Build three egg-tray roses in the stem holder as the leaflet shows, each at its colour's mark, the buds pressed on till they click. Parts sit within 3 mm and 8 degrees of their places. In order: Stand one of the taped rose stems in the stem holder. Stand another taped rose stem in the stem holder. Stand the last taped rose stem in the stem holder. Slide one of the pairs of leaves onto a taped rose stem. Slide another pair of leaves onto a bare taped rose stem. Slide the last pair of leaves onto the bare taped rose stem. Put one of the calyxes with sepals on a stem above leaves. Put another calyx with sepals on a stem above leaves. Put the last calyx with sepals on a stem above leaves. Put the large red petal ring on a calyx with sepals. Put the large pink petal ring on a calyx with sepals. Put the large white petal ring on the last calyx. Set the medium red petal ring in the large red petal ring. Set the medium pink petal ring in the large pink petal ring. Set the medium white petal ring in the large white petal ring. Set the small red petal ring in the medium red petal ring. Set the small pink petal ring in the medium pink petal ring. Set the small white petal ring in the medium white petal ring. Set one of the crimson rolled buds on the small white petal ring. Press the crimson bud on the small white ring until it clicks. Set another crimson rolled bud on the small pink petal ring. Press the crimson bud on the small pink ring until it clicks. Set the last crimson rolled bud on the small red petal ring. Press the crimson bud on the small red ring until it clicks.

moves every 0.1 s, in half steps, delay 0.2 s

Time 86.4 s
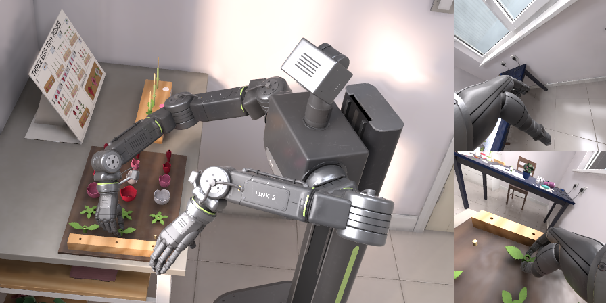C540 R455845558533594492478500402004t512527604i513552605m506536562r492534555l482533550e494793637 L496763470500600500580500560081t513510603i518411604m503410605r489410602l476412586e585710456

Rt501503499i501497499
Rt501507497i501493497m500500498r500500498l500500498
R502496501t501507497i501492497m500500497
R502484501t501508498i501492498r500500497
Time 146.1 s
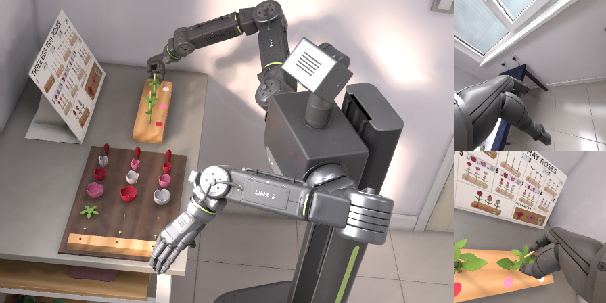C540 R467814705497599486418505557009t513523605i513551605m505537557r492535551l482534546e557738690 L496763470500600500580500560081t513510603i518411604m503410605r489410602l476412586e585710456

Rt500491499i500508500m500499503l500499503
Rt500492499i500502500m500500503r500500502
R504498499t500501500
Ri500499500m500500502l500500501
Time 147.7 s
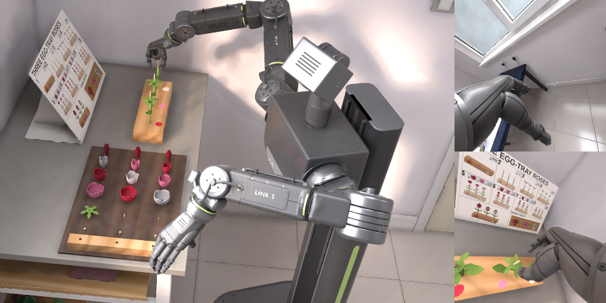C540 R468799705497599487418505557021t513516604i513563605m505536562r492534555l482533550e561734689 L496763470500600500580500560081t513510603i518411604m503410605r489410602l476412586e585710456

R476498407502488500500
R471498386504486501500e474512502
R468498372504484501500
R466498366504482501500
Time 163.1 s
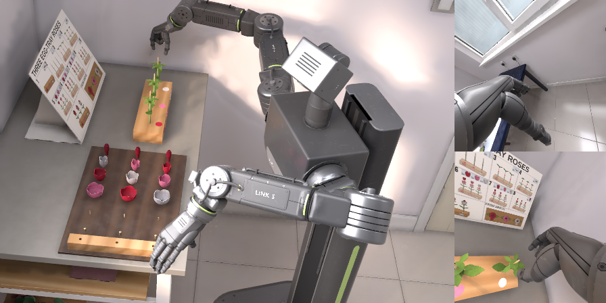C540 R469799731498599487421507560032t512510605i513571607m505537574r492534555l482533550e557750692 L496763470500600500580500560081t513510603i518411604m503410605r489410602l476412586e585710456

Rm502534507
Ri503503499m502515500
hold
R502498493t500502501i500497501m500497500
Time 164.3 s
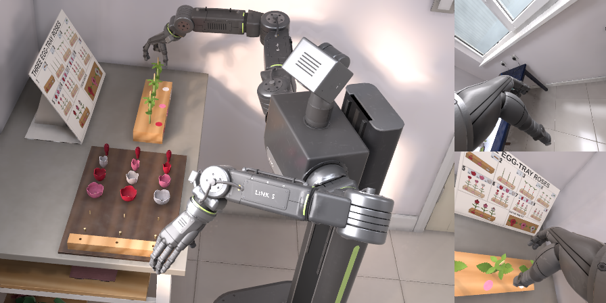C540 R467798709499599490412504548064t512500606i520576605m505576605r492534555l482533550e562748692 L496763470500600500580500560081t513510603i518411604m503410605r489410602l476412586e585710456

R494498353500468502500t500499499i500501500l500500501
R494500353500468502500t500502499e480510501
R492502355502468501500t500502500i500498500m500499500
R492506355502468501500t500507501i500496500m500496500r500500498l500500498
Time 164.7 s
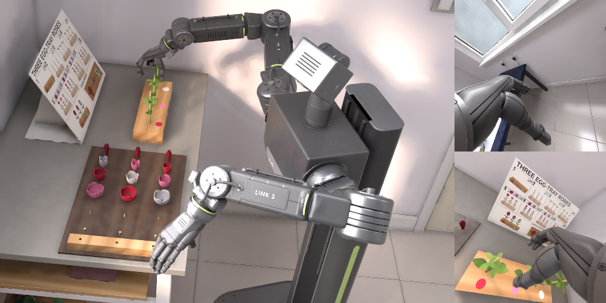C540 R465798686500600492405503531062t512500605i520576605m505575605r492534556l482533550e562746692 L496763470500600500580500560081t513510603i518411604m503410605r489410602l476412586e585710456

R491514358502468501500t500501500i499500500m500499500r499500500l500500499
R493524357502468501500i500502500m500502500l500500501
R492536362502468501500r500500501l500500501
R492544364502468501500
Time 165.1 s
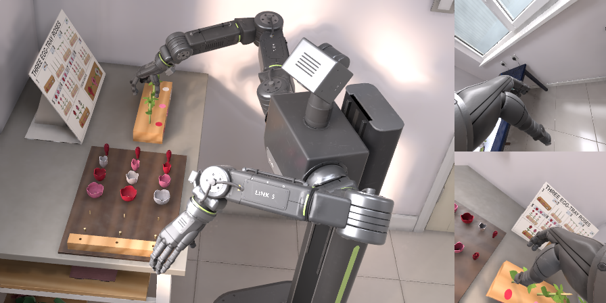C540 R463800662501600494401502514056t512505605i520574605m505573605r492534555l482533549e556749692 L496763470500600500580500560081t513510603i518411604m503410605r489410602l476412586e585710456

R493552368502468501500
R494558370500468502500
R494560371500468502500
R494560370502468501500
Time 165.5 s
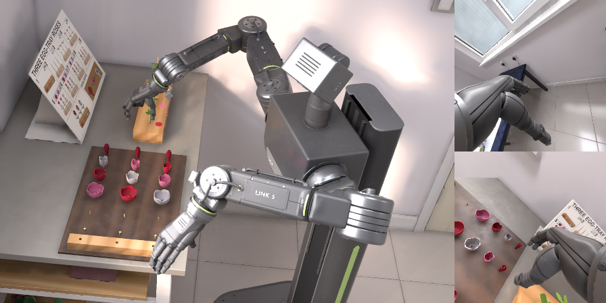C540 R461807640501600496400501496060t512503605i520575605m505576605r492534556l482533550e544753691 L496763470500600500580500560081t513510603i518411604m503410605r489410602l476412586e585710456

R494560371503468503500
R494560371503470503500
R494560371503470503500e409560443
R495558373502470501500e414560437
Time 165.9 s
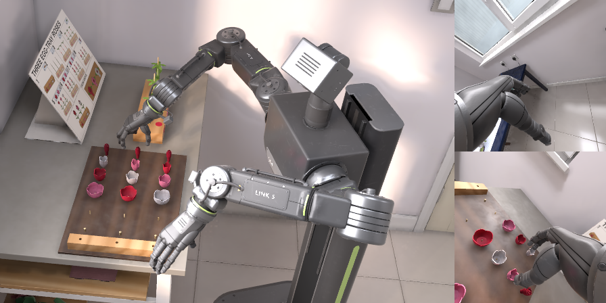C540 R459818619501600498403500478060t512503605i520576605m505576605r492534556l482533550e529762686 L496763470500600500580500560081t513510603i518411604m503410605r489410602l476412586e585710456

R495550390502474501500e427550440
R497540414500478502500e446540448
R499524447
hold
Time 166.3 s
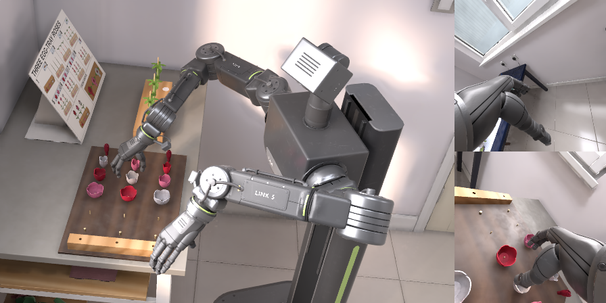C540 R458827599501600500407501462060t512503605i520576605m505576605r492534556l482533550e515772677 L496763470500600500580500560081t513510603i518411604m503410605r489410602l476412586e585710456

hold
hold
hold
hold
hold
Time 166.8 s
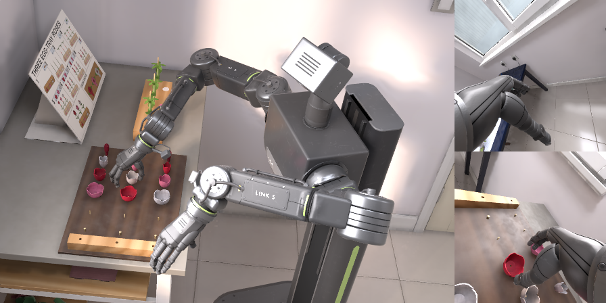C540 R457830594500600499409500459060t512503605i520576605m505576605r492534556l482533550e511775673 L496763470500600500580500560081t513510603i518411604m503410605r489410602l476412586e585710456

R500500502
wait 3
R500520502
R500540502
R502558500
R502562500
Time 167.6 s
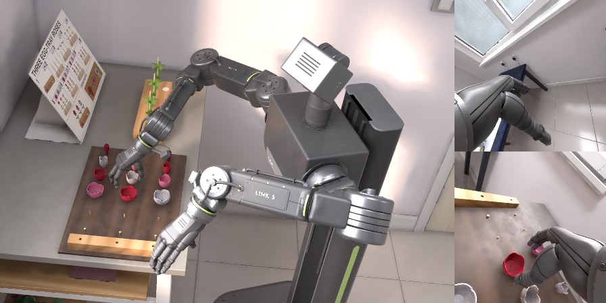C540 R457831595500600499409500459060t512503605i520576605m505576605r492534556l482533550e511775673 L496763470500600500580500560081t513510603i518411604m503410605r489410602l476412586e585710456

R502554501
R502542501
R502526501
hold
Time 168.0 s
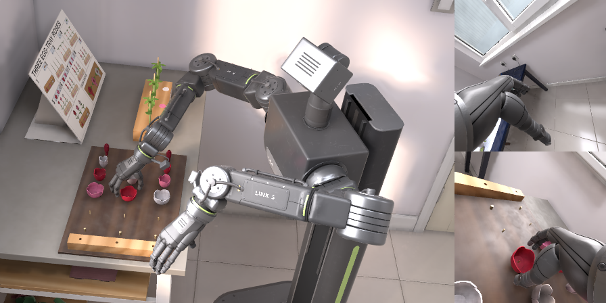C540 R457841595500600499409500459060t512503605i520576605m505576605r492534556l482533550e511779671 L496763470500600500580500560081t513510603i518411604m503410605r489410602l476412586e585710456

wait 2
R502498500
hold
Rt500505500i500495500m500495500
hold
R501498498t500505500i500495500m500495500
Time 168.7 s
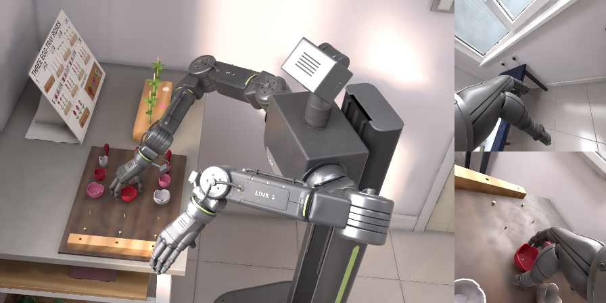C540 R457843595500600499409500459060t512503605i520576605m505576605r492534556l482533550e511780671 L496763470500600500580500560081t513510603i518411604m503410605r489410602l476412586e585710456

Rt500504500i500495500m500495500
Rt500504500i500495500m500495500
Rt500504500i500495500m500495500
Rt500504500i500495500m500495500
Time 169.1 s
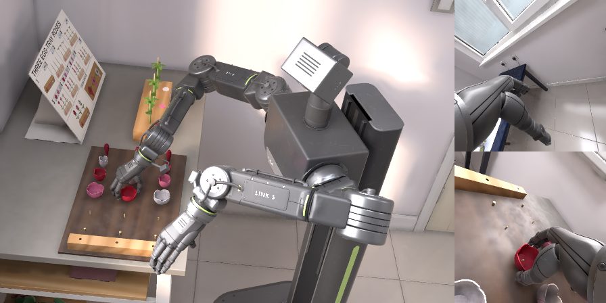C540 R457843595500600499409500459048t513509605i520569605m505570605r492534556l482533550e510780671 L496763470500600500580500560081t513510603i518411604m503410605r489410602l476412586e585710456

Rt500499500i500495500m500495500
Rt500501500i500499500m501500500
Rt500507499i500498499m500499499r500500499l500500499
R502500501t501510499m500498499r500500497l501500498
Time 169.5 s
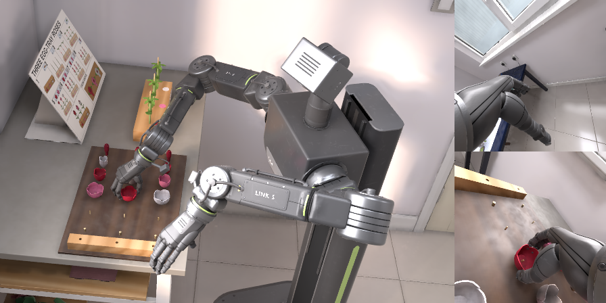C540 R457843594500600499409500459042t512510605i520564605m505565605r492534556l482533550e510780671 L496763470500600500580500560081t513510603i518411604m503410605r489410602l476412586e585710456

Ri499496499m500496499
R502490501i499495500l501500498
R502472501r500500498l500500498
R501452506r500500498l500500498
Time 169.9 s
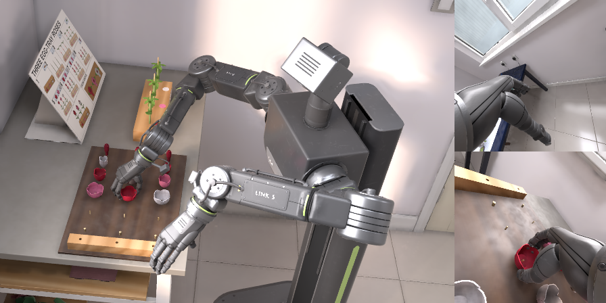C540 R457843595500600499409500459040t513512604i520565605m505565605r492534553l482533548e510780671 L496763470500600500580500560081t513510603i518411604m503410605r489410602l476412586e585710456

R504438516r500500498l500500498
R505428538
R508420572r500500498l500501498
R511416600
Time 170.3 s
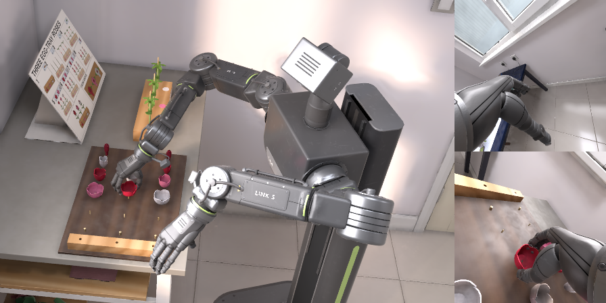C540 R457837595500600499409500459040t513512604i520564605m505565605r492534551l482533546e511778672 L496763470500600500580500560081t513510603i518411604m503410605r489410602l476412586e585710456

R513416616
R514416622r500501499l500501499
R512416623
R512416623
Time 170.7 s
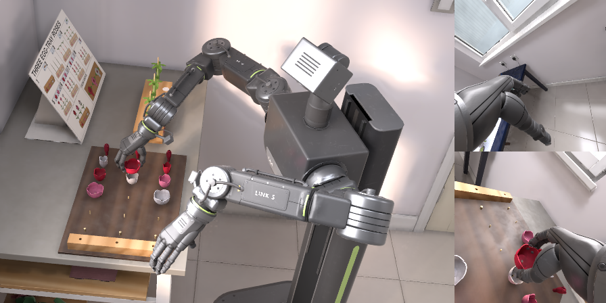C540 R459824609500600499409499459040t513512604i520564605m505565605r492534549l482534544e521768682 L496763470500600500580500560081t513510603i518411604m503410605r489410602l476412586e585710456

R512416623 L502500500
R513416625e593456526
R513416625e590468521
R513420627
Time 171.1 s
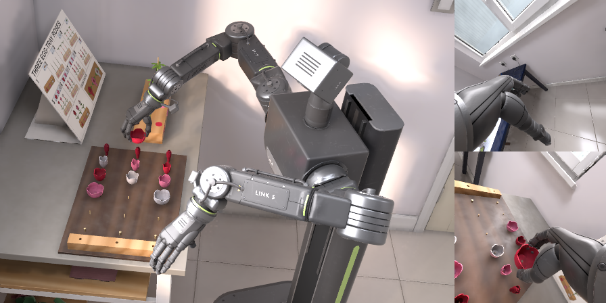C540 R461811629500600499409499459040t513512604i520564605m505565605r492535549l482535544e537756689 L496763470500600500580500560081t513510603i518411604m503410605r489410602l476412586e585710456

R514426629
R513438635
R514452639
R514466630
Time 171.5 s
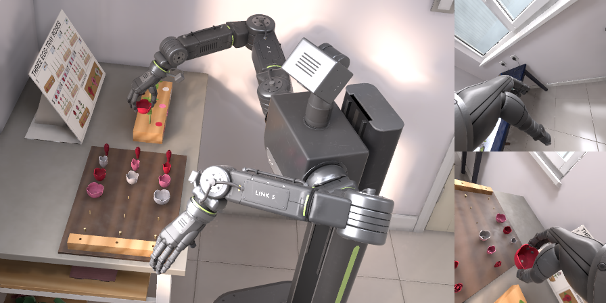C540 R463798650500600499409499459040t513512604i520564605m505565605r492535549l482535544e551751692 L496763470500600500580500560081t513510603i518411604m503410605r489410602l476412586e585710456

R514480612
R510490582
hold
R505498519
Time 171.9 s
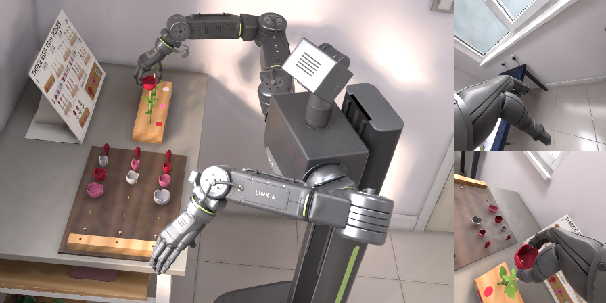C540 R465791672500600499409499458040t513512604i520564605m505565605r492535549l482535544e559750692 L496763470500600500580500560081t513510603i518411604m503410605r489410602l476412586e585710456

hold
hold
R502498500
hold
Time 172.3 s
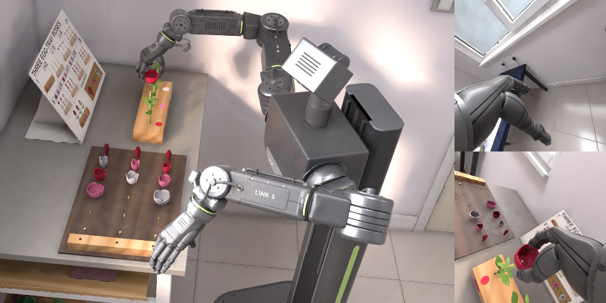C540 R466791678500600499409500459040t513512604i520564605m505565605r492535549l482535544e560750692 L496763470500600500580500560081t513510603i518411604m503410605r489410602l476412586e585710456

hold
R501510498502502500500
R501522496
R501534496500504500500
R501536496
R501532498
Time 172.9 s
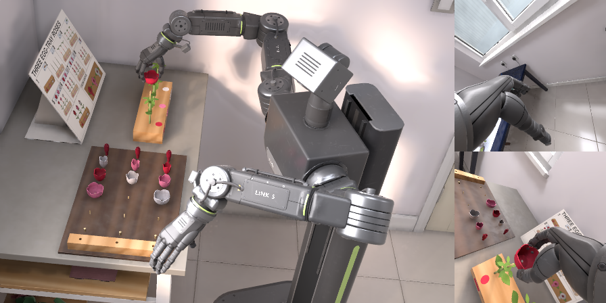C540 R466793678500600500409500459040t513512604i520564605m505565605r492535549l482535544e560750692 L496763470500600500580500560081t513510603i518411604m503410605r489410602l476412586e585710456

R503524497
R504518499
R504514499
R502514500
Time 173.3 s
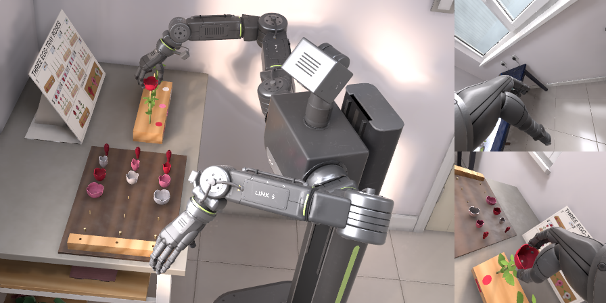C540 R465798677500600499408500460040t513512604i520564605m505565605r492535549l482535544e560750692 L496763470500600500580500560081t513510603i518411604m503410605r489410602l476412586e585710456

R502516500
R502518500
R502522500
R502532501
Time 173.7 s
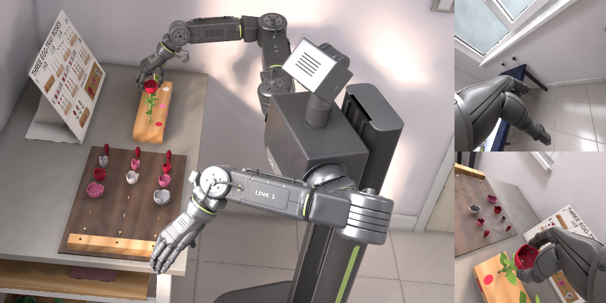C540 R466801677500600499408500460040t513512604i520564605m505565605r492535549l482535544e560750692 L496763470500600500580500560081t513510603i518411604m503410605r489410602l476412586e585710456

R502536501
R502528501
R504516499
hold
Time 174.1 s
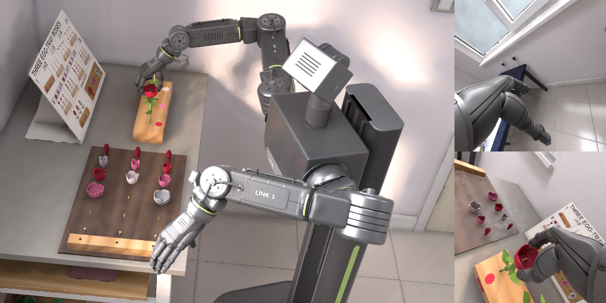C540 R465806677500600499408500460040t513512604i520564605m505565605r492535549l482535544e559750692 L496763470500600500580500560081t513510603i518411604m503410605r489410602l476412586e585710456

hold
hold
hold
hold
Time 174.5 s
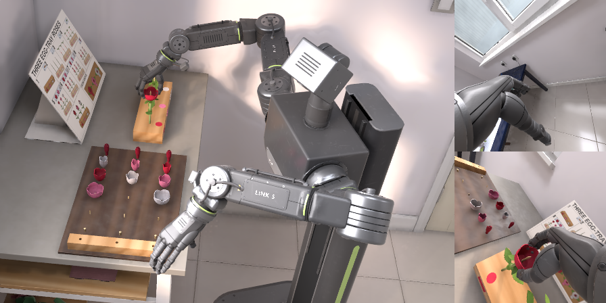C540 R466808677500600499408500460040t513512604i520564605m505565605r492535549l482535544e559750692 L496763470500600500580500560081t513510603i518411604m503410605r489410602l476412586e585710456

Rt500506500i500497500m500497500
Rt500502500i500499500m500499500
Rt500499500i500501500m500501500
Rt500499500i500501500
Rt500498500i500502500m500502500
Rt500498500i500503500m500503500
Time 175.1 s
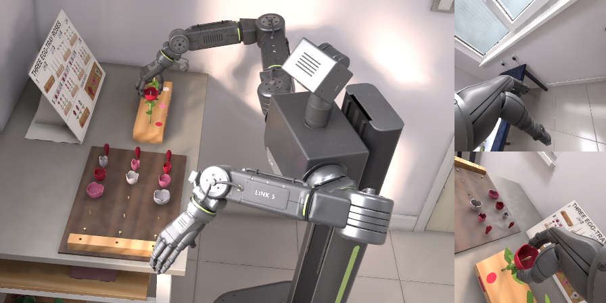C540 R466808677500600499408500460042t513511605i520566606m505566605r492535549l482535544e559750692 L496763470500600500580500560081t513510603i518411604m503410605r489410602l476412586e585710456

Rt500495500i500507500m500506500r500500501l500500501
Rt500493500i500509500m500508500l500498502
Rr500498503l501498503
Rm500504500r500499505l501498503
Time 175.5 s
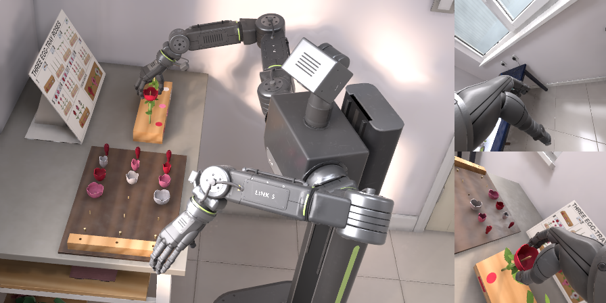C540 R466808677500600499408500460051t512507605i520571606m505570605r492535549l482535544e559750692 L496763470500600500580500560081t513510603i518411604m503410605r489410602l476412586e585710456

R502494500
R502480500
R502464500r500500502l500500501
R502448500l500500501e506502500
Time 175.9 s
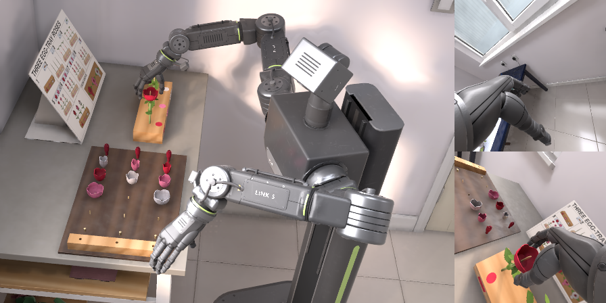C540 R466808677500600499408500460060t512503605i520576606m505575605r492534554l483532548e559750692 L496763470500600500580500560081t513510603i518411604m503410605r489410602l476412586e585710456

R502444500l500500501e506502500
R502458500l500500501e504506501
R502476500e500502500
hold
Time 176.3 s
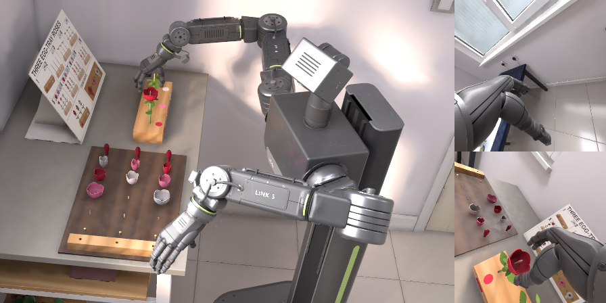C540 R466800677500600500408500460060t512503605i520576606m505575605r492533555l482532549e560750692 L496763470500600500580500560081t513510603i518411604m503410605r489410602l476412586e585710456

Rl500501501
hold
hold
hold
hold
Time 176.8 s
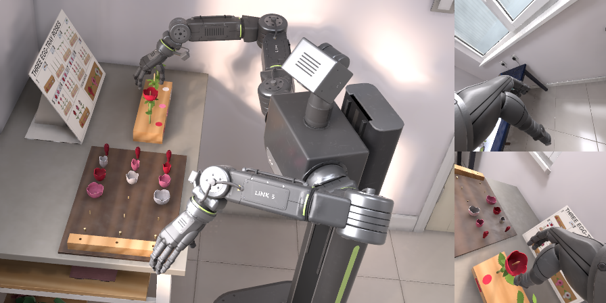C540 R466798677500600499408500460060t512503605i520576606m505575605r492533555l482533550e560751692 L496763470500600500580500560081t513510603i518411604m503410605r489410602l476412586e585710456

R503498497
hold
R503498497
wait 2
R491500473
R480502445
R467506409
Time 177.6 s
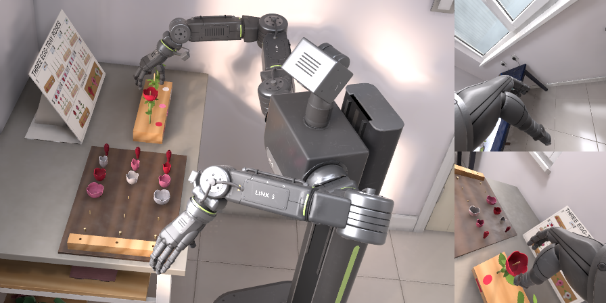C540 R466798677500600499408500460060t512503605i520576606m505575605r492533555l482533550e560751692 L496763470500600500580500560081t513510603i518411604m503410605r489410602l476412586e585710456

R459512389
R455522377
R454532374500498502500
R454542375
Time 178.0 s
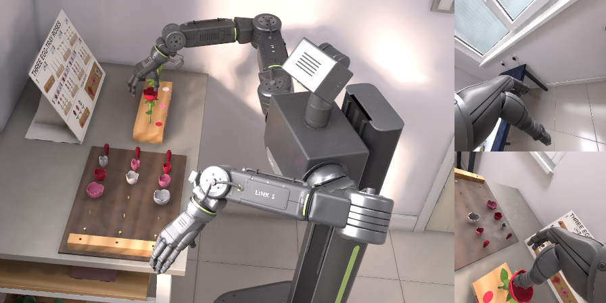C540 R461800665500600500408500460060t512503605i520576606m505575605r492533555l482533550e554751692 L496763470500600500580500560081t513510603i518411604m503410605r489410602l476412586e585710456

R454548375
R455552379
R455552379
R455554379
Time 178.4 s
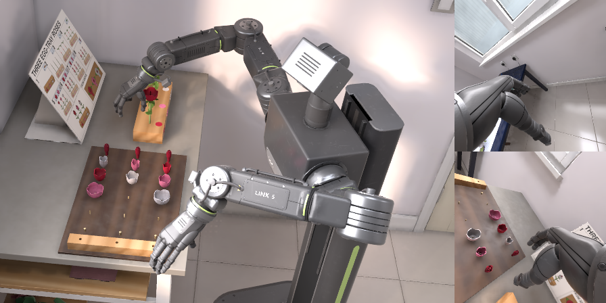C540 R452806645500600500408500460060t512503605i520576606m505575605r492533555l482533550e539756690 L496763470500600500580500560081t513510603i518411604m503410605r489410602l476412586e585710456

R455556379
R454556382500498500500e403550436
R456556381
R456554381500498502500
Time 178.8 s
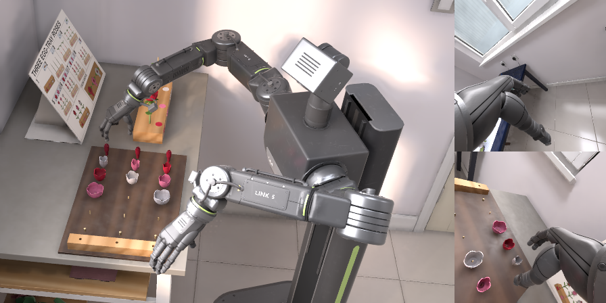C540 R444815626500600500409500460060t512503605i520576606m505575605r492533555l482533550e523764683 L496763470500600500580500560081t513510603i518411604m503410605r489410602l476412586e585710456

R457554385
R462546400
R472538421
R483524451
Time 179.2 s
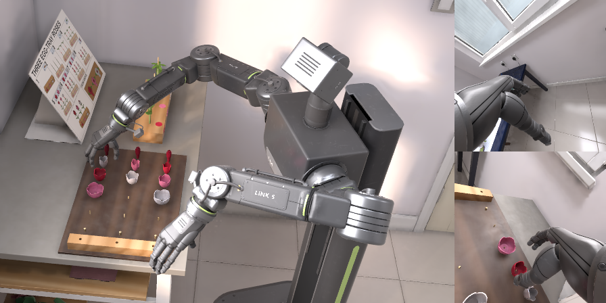C540 R436824606501600500409500459060t512503605i520576606m505575605r492533555l482533550e508772671 L496763470500600500580500560081t513510603i518411604m503410605r489410602l476412586e585710456

hold
hold
hold
hold
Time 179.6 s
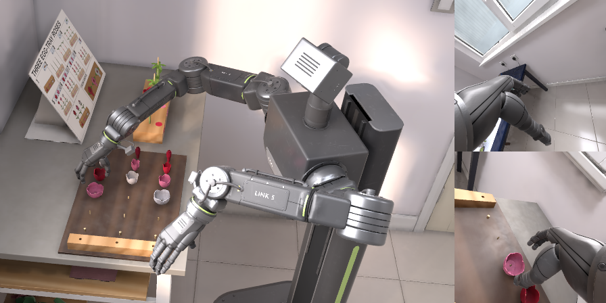C540 R432830596500600500409500458060t512503605i520576606m505575605r492533555l482533550e502777663 L496763470500600500580500560081t513510603i518411604m503410605r489410602l476412586e585710456

hold
hold
hold
R500498502
R501498504
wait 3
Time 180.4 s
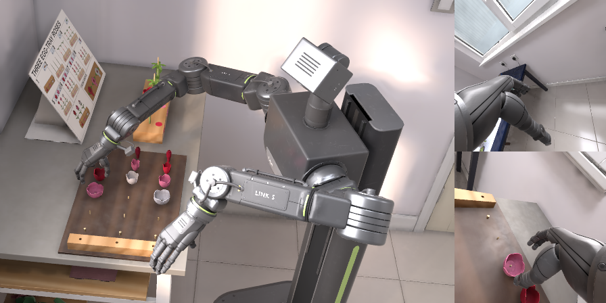C540 R432830596500600500409500459060t512503605i520576606m505575605r492533555l482533550e502777663 L496763470500600500580500560081t513510603i518411604m503410605r489410602l476412586e585710456

R502520500
R501540498
R501558498
R502560500
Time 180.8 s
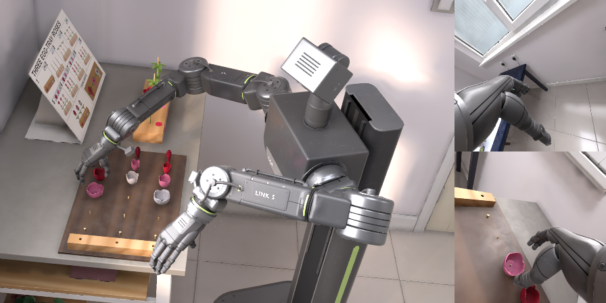C540 R432831596500600500409500459060t512503605i520576606m505575605r492533555l482533550e502777663 L496763470500600500580500560081t513510603i518411604m503410605r489410602l476412586e585710456

R502554500
R502544500
R502526500
hold
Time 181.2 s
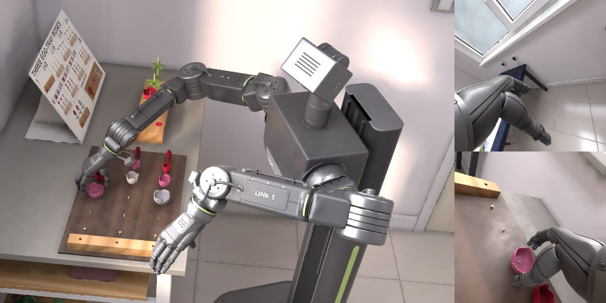C540 R432841596500600500409500459060t512503605i520576606m505575605r492533555l482533550e502781661 L496763470500600500580500560081t513510603i518411604m503410605r489410602l476412586e585710456

hold
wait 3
Rt500502500i500498500m500497500
Rt500505500i500496500m500495500
Rm500495500
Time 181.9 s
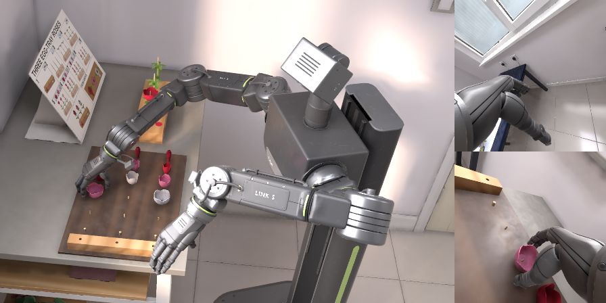C540 R432843596500600500409500459060t512503605i520576606m505575605r492533555l482533550e502783661 L496763470500600500580500560081t513510603i518411604m503410605r489410602l476412586e585710456

Rt500504500i500496500m500495500
Rt500504500i500496500m500495500
Rt500504500i500496500m500495500
Rt500504500i500495500m500495500
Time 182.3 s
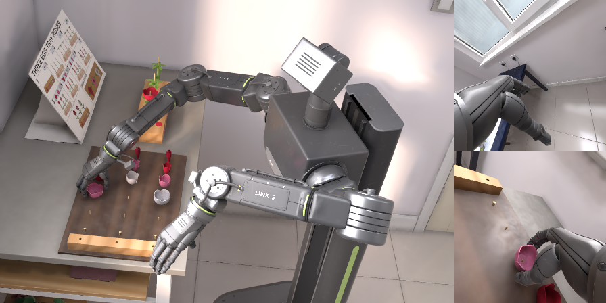C540 R432843596500600500409500459050t513508605i520571606m505569605r492533555l482533550e502783661 L496763470500600500580500560081t513510603i518411604m503410605r489410602l476412586e585710456

Rt500504500i500495500m500495500
Rt500499500i500495500m499500500
Rt500499500i500494500m500501500
R504498501t500503500i500499500m500498500
